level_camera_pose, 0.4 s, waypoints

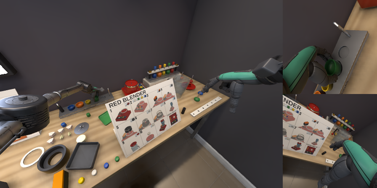R 293 242 270, 0 100 0, -26 0 97, 96, tips 15 -12 123, 23 106 124, 6 106 125, -10 40 66, -21 39 60. L -385 520 590, -22 98 0, 2 0 -100, 43, tips 15 -18 125, 24 -77 126, 6 -76 125, -10 -43 56, -22 -42 51. Base. Head 0 36. Camera 573, 0 63 78, 100 0 0
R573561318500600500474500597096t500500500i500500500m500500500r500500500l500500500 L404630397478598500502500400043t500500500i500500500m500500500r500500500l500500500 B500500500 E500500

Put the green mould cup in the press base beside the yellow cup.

R573561317 L404632398478598500503501400029t500489499i499507499m500505499l501501501 E499499
